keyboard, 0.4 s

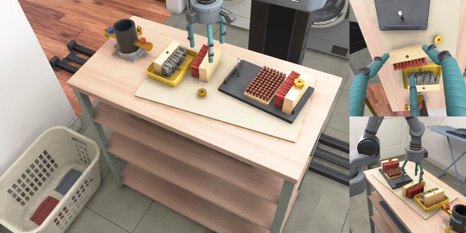R 28 847 961, 0 100 0, 9 0 -100, 103. Base. Camera 961, -8 78 62, 99 10 0

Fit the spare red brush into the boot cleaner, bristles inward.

> f39 w1
